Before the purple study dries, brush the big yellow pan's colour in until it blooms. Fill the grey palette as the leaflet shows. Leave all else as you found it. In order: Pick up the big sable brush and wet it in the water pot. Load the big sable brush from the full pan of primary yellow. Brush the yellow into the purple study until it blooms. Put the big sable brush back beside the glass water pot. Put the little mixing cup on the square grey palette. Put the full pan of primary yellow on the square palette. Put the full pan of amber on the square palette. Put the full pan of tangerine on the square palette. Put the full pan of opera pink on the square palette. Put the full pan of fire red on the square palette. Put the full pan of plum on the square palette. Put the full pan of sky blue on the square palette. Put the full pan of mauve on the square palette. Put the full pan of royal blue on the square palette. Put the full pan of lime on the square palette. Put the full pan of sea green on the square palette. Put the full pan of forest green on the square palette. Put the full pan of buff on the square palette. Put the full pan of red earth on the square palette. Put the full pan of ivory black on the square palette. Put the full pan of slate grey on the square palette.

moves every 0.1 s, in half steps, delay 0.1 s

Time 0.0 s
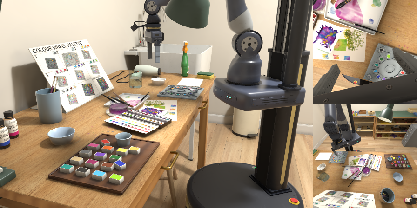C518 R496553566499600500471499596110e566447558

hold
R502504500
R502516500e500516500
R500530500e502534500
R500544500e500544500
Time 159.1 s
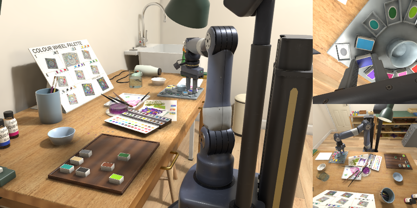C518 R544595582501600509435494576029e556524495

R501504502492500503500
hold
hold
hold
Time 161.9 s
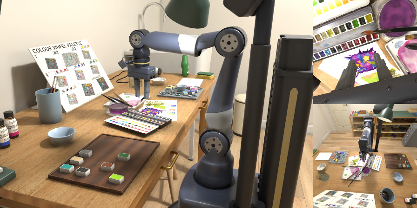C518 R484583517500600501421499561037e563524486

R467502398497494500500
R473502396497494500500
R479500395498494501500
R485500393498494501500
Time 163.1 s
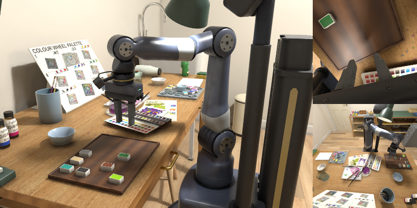C518 R475583448500600501413499550037e551524485

R498500394498494501500
R497502392498496501500
R497506392497496500500
R497508392497494500500
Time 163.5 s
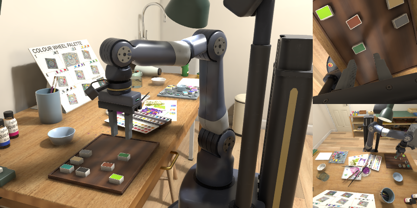C518 R475583424499600501411499546037e542526476

R497514399499494498500
R498524411500494500500
R499530432498494501500
R500530461497494500500
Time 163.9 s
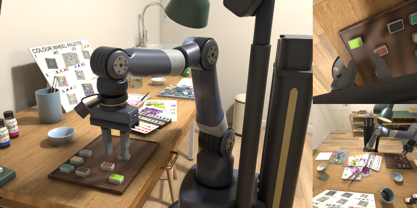C518 R475586402500600501409500542037e533531462

R500524483497496500500
hold
hold
hold
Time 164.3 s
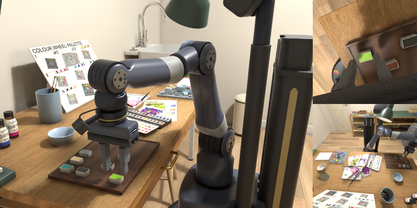C518 R475591396500600500408500540037e531533459

hold
hold
hold
hold
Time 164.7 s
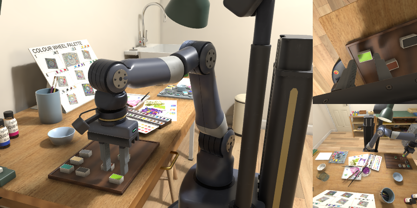C518 R475591396500600500408500540037e531533459

R501512502
R501524502500502500500
R501528502
R501522502
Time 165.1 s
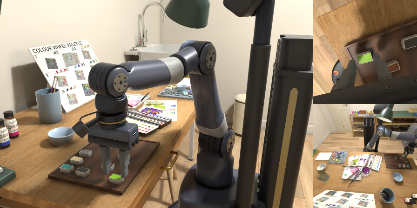C518 R475594396500600500408500540037e531533459

R501512502
hold
hold
hold
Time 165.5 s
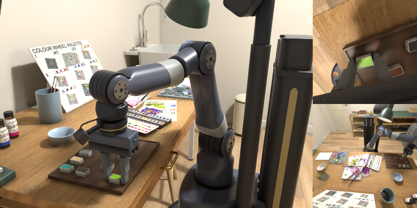C518 R475597396500600500409500540037e531533459

R501498502500500500483
hold
hold
hold
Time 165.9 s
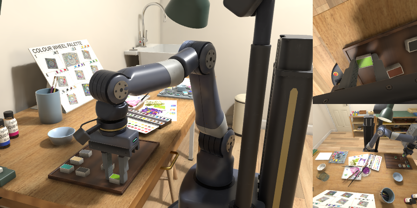C518 R475597396500600500409500540030e531533459

R501488502500502500500
R500470503498508501500
R499456513500518503500
R500452527500528503500
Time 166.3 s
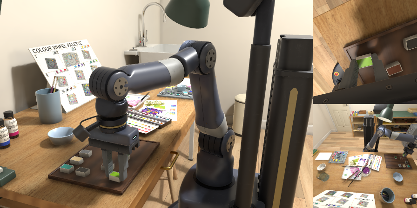C518 R475594396500600500410500543029e532532459

R502458548500534503500
R502466569500536503500
R502474589500536503500
R501482602500532503500
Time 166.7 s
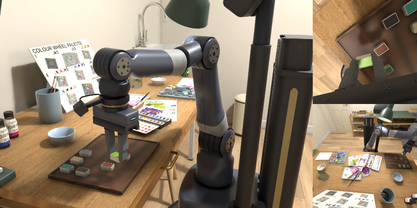C518 R475586406498600499422499563029e536529466

R502488606500530503500
R504494610500530503500
R503498608500530503500
R501498609500532503500
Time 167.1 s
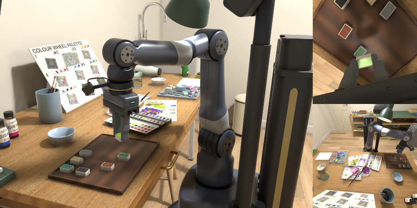C518 R475583428496600499440498580029e545525480

R501498609501534502500
R503498608501536502500
R503498608500536503500
R501498609501534504500
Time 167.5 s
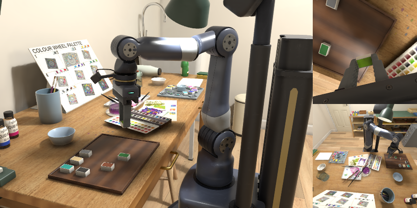C518 R475583452494600499462498592029e555524488

R504500610501534504500
R506500609500536503500
R508498609500536503500
R512498607501534502500
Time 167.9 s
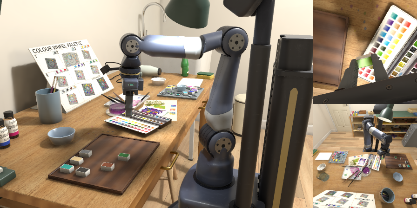C518 R476583476491600500488499599029e564524490

R515498607501534502500
R517500608500536503500
R521500605500536503500
R526498606501536502500
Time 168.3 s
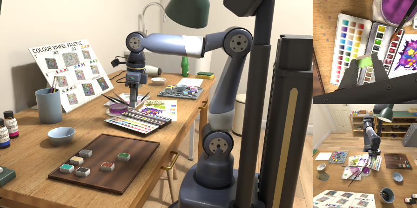C518 R478583499490599501514500599029e568524487

R528498605501536502500
R531500606501536504500
R533500602501534504500
R535500602501534502500
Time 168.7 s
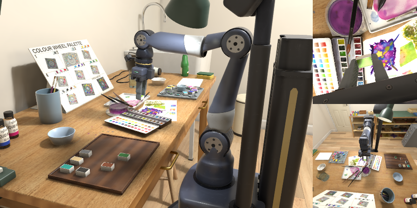C518 R485583522488599504540502591029e568524484

R538498603500536500500
R543498602500536503500
R546500600500536503500
R547500601501536502500
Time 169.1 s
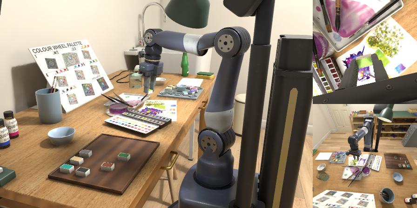C518 R493583544487599506563503578029e563524484

R546500600501534502500
R545500598501530502500
R546502600500528500500
R546506600500528500500
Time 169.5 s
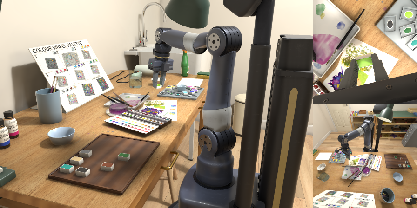C518 R503583565487599509580505559029e557524489

R544514596500530503500
R539520587500534503500
R532524570501534502500
R522528548501532502500
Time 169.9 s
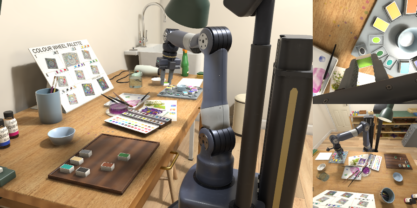C518 R513585585488599510592507539029e552525501

R511524526501526502500
R504520512500518500500
R501512504500510500500
R500506500
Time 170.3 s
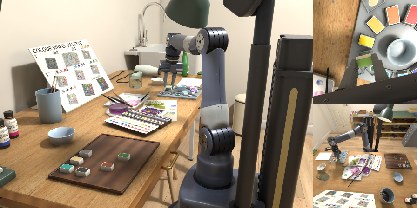C518 R516591592489599512598508521029e551526506

hold
hold
hold
hold
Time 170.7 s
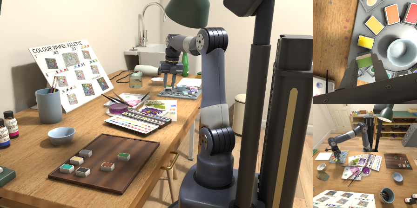C518 R516592592489599513598508519029e551526506

hold
hold
hold
R500508500
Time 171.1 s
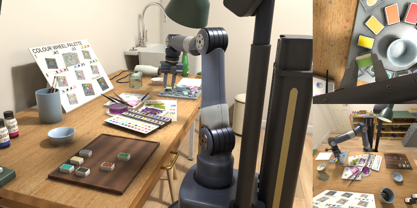C518 R516592592489599513598508519029e551526506

R498516501499502498500
R497516500
R500512500
R505506497
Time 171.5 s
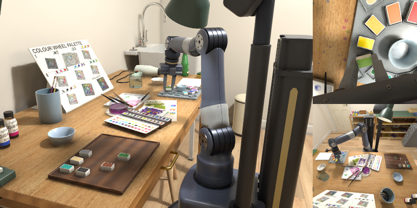C518 R516594592490599512598508518029e550526507

R507502495498500497500
R505500497491500491500
R500504500485500486500
R498506501486500488500
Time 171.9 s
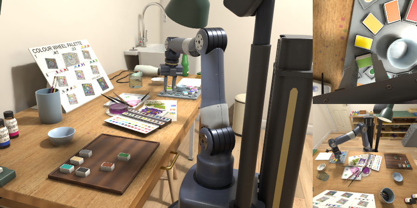C518 R517595592493599509598505518029e550526508

R498508501490500490500
R500504500494500495500
hold
hold
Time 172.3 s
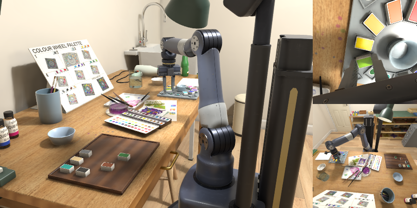C518 R516596592501600501598499518029e547528513

R500500500500500500510
R500500500500500500508
hold
hold
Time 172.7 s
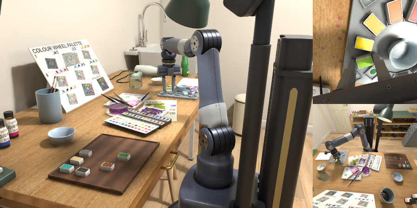C518 R516596592501600501598499518037e547528514

R500496500
R499474496500502500500
R495452486500506500500
R482446457500508500500
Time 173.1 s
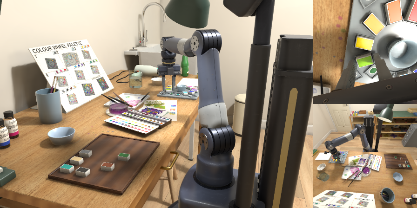C518 R516594592501600501598499517037e547528513

R468452427500510500500
R460466408500508500500
R456480403500508500500
R457490401500506500500
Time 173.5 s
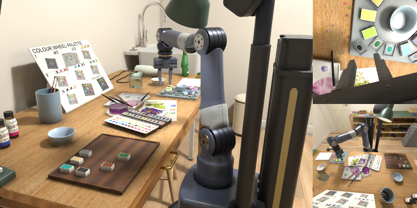C518 R510584578501600501599499511037e549525503

R457496401499506498500
R457498401497506500500
R457500401498508501500
R457500401498508501500
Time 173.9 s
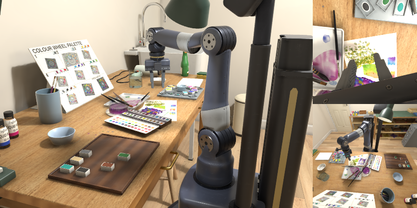C518 R501583557501600501600499506037e555524492

R458500402498508501500
R458500402498508501500
R457500401498508501500
R456500404498508501500
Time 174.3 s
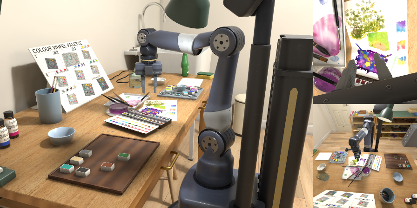C518 R491583535501600501600499500037e561524486

R458500402500508500500
R457500401500508500500
R457500401498506501500
R457500401497506500500
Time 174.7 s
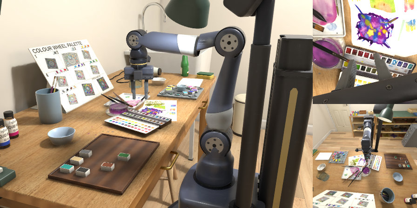C518 R482583513501600502600499494037e563524487

R457500401497508500500
R456502399498508501500
R458500402498508501500
R458500402498508501500
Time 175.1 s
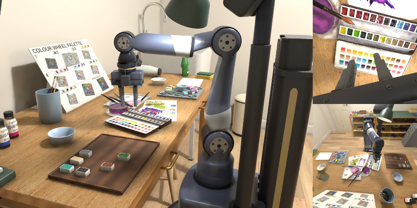C518 R473583491501600501599499489037e557524489

R458500400498508501500
R458500400498508501500
R457500401498508501500
R456502399498506501500
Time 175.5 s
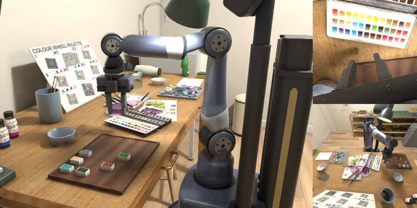C518 R465583469501600501598500482037e547524486

R457502401498506501500
R458500400498508501500
R458500400498508501500
R460502401498506501500
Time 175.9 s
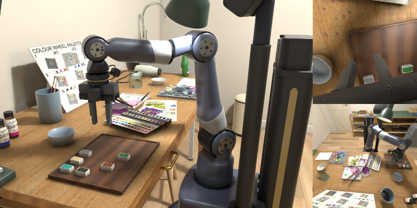C518 R456583447500600501597500477037e534527479

R458504400498506501500
R460506401498506501500
R461510403500506500500
R464518415500508500500
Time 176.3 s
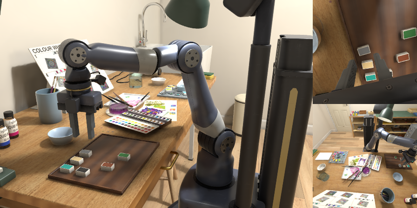C518 R447584425500600501596500472037e520535467

R470526426498508501500
R481530452498508501500
R492530474498506501500
R497516492498504501500
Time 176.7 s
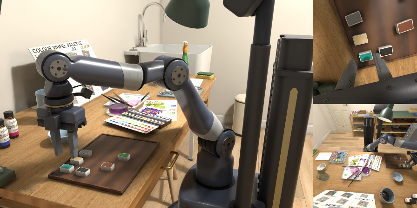C518 R441589409500600501594500467037e510544455

R499504498
hold
hold
hold
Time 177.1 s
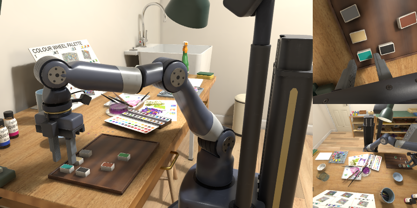C518 R440591408500600500594500465037e510545455

hold
R502498503
hold
hold
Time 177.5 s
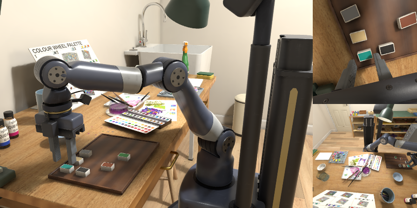C518 R440591408500600500594500465037e510545455

R501498502
hold
hold
R502512503
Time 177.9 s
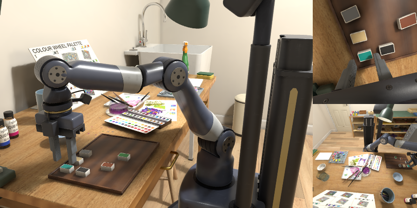C518 R440591408500600500594500465037e510545455

R503524505
R502528503
R503522500
R503512500
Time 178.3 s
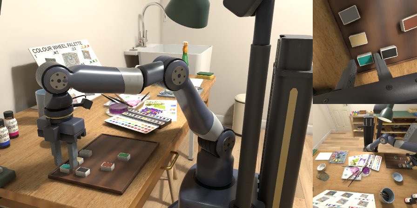C518 R441595409500600500594500465037e511544456

hold
hold
R501498502500500500483
hold
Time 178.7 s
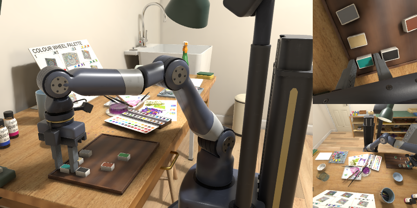C518 R441597408500600500594500465037e511544456

hold
hold
R501494502
R502476503500496500500
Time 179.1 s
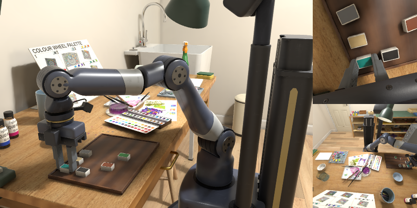C518 R441597408500600500594500465029e511544456

R505454511500490500500
R514444537502478499500
R525446566503470498500
R534460586503472498500
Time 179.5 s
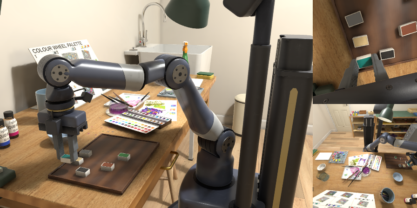C518 R442589412500600501596500473029e512542458

R538474596503476500500
R540484602503480500500
R540492602502482499500
R540498602502480499500
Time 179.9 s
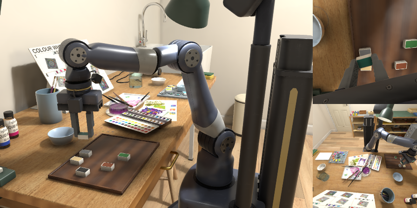C518 R449583432500600503600500492029e524532470

R540498602503478498500
R540498602504478499500
R542498600503478500500
R540498602502478499500
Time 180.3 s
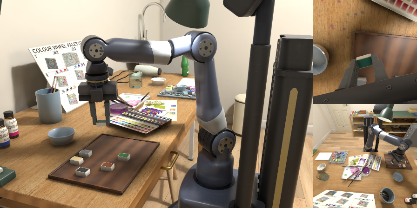C518 R458583454500600505600500508029e537526481

R540498602503478498500
R539498600504478499500
R539498600503478500500
R539498600502478499500
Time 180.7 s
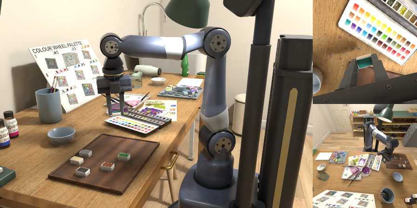C518 R466583476499600506597499525029e550524487

R539498600503478498500
R540498599504478499500
R542498598503480500500
R545498598503480500500
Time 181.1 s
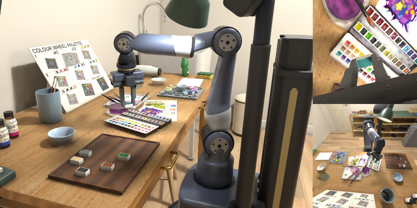C518 R474583498499600508591498541029e560524488

R546498600503478498500
R546498597503476498500
R551500596504476499500
R551498594504478499500
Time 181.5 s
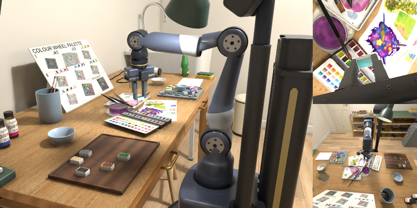C518 R484583519498600509583497556029e565524486

R554498594504478499500
R557500592504476499500
R561500589504476499500
R562498588503476498500
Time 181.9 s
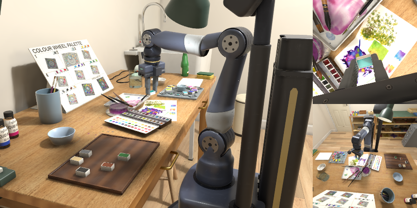C518 R496583539496599511572495569029e566524482

R563498585503478498500
R563500585503480500500
R566504586503482500500
R566510586503480498500
